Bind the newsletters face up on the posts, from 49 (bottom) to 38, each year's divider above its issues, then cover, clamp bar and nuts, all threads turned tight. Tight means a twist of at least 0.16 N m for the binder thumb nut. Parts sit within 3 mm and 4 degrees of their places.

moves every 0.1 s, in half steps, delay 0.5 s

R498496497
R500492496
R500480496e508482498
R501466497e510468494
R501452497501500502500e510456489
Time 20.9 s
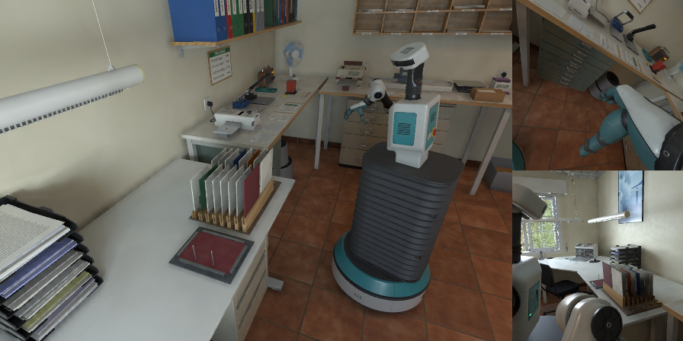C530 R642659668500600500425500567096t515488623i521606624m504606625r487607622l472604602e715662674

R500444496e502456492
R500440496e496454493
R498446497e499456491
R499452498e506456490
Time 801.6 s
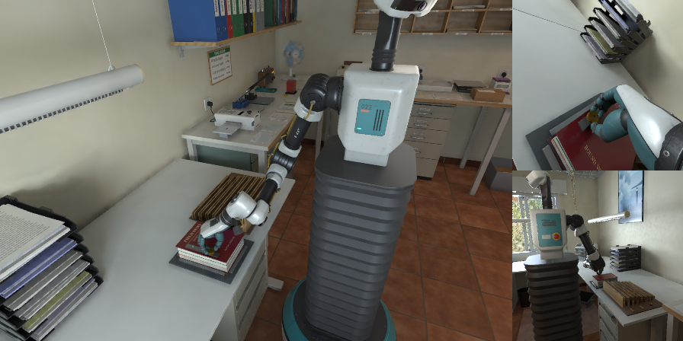C530 R450689436488599500401488489013t511532623i525563625m506556623r490543556l478542551e522637508

R500494488498510501500
hold
hold
Rt512520493i499485495m500498499
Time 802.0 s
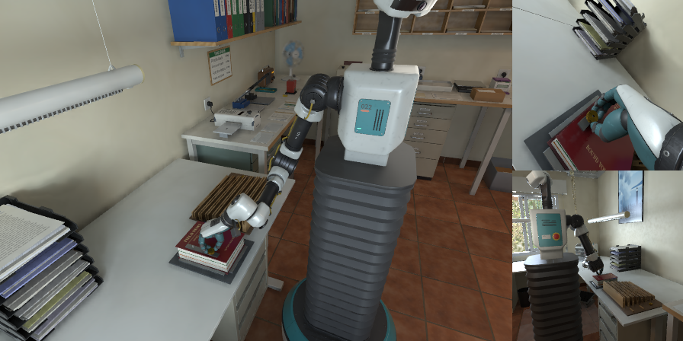C530 R450689436488599501401488498012t512533623i522563626m506556623r490543556l478542551e523638505

R499496487497498499500t505507499i500495499m500499500
R499496487497494499500t500499500i500501500m500501500
R500494488498486501500t501497500i499503500m500503500
R501496490498474501500t502496500i499506500m500505500
R502496492500460500500t505493501i500508500m500511501r500498504l500498504
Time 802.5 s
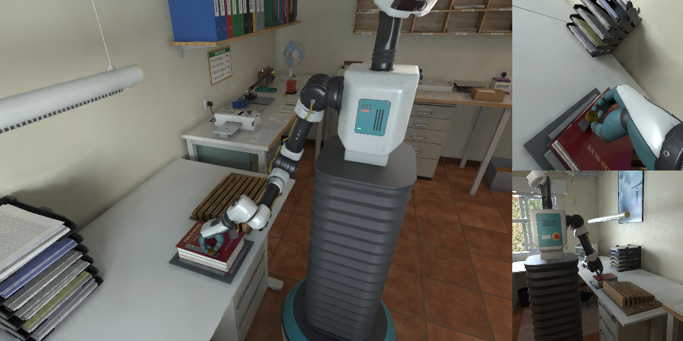C530 R450689436488599502401488503011t511533623i522563626m506556623r490543556l478542551e524639502

R501496495499442498500t507493501i501504500m500512501l500499503
R502496499500428500500t506494501m500511501r500498507l501498506
R501498502500422500500t502499501m500503501r500500504l501500503
R501498502499424498500t500501500r500500504l500500503
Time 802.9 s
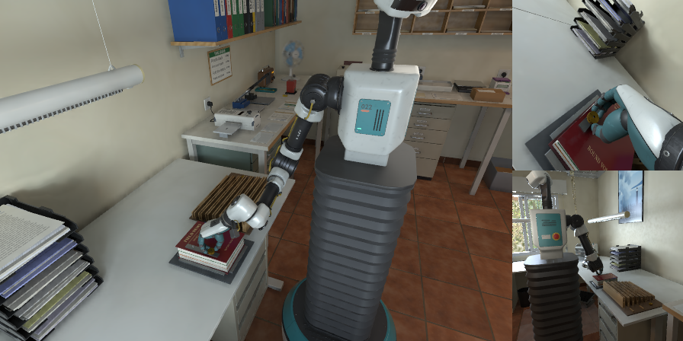C530 R450689435488599501401488498018t509529623i523565626m506559624r490543556l478542551e523639503

R500496500499438498500t499502500l500500502
R502496499499452498500m500499500r500500502
R501496497498474501500m500499500
Rr500499501l500500501
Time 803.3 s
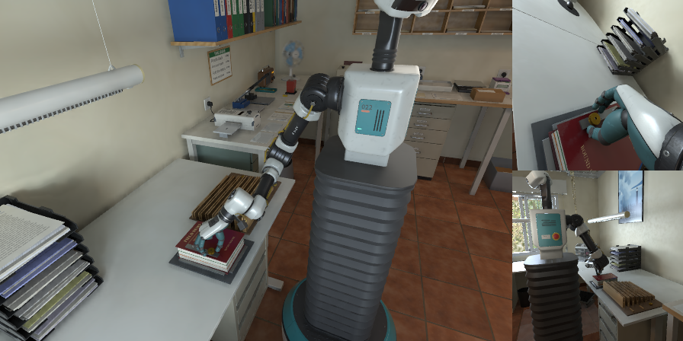C530 R450689434489599496410488459035t516521624i523571626m506572625r490541562l478540556e518633514

Rr500499501
R502498499
hold
Rt500505500i500494500m500495500
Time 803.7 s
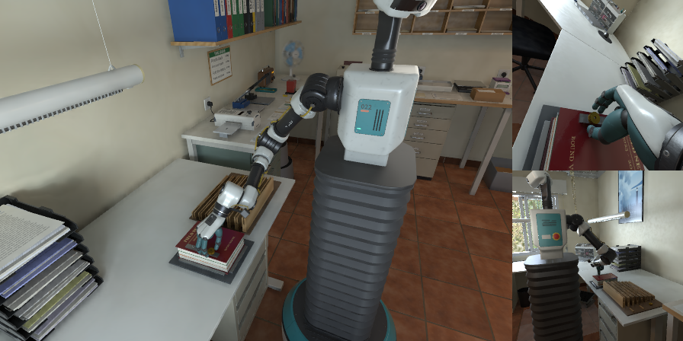C530 R450689434492599492432489428032t515523624i524571626m506571625r490541565l478540558e508623524

hold
Rt500505500i500494500m500495500
Rt499500500i500493500m500495500
Rt500499500i500494500m500495500
Ri500498500m500495500
Rt500503500i500496499m500499500
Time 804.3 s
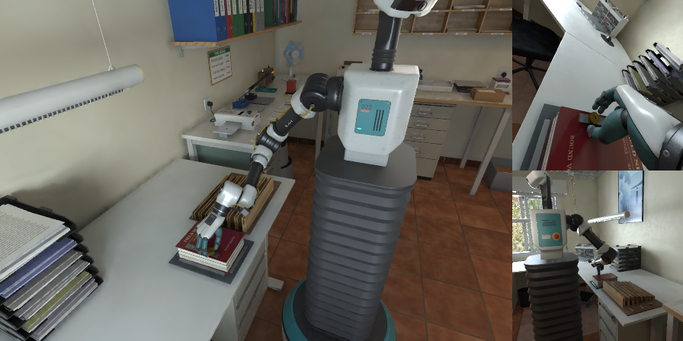C530 R450689434491599491433488427030t515524624i524569626m506569625r490540566l478540559e507622525

Rt501514497i499492498m500496498r500500499l501500499
Rt502521494i498489496m500493496r500500497l501500497
Rt502520494i498489496m500492496
Rt501521493i498487495m500491496r500500497
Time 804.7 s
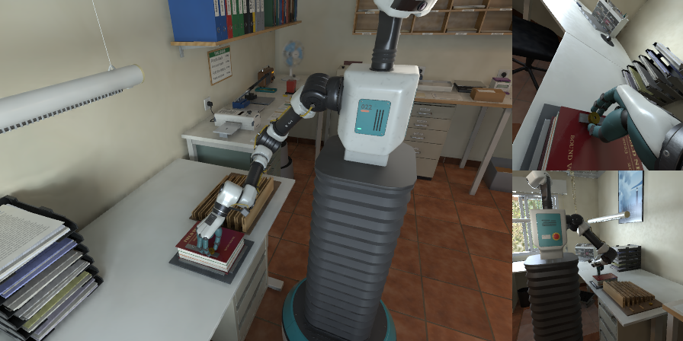C530 R450688434491599491433488427021t515526625i524562626m506562626r490540566l478540559e507622525

Rt501520494r500500497l500500498
Ri497487496l501501498
Rt502523493i497486496m499490496r500500497l501501498
Rt502526491i496485495m499489495r500500497l500501498
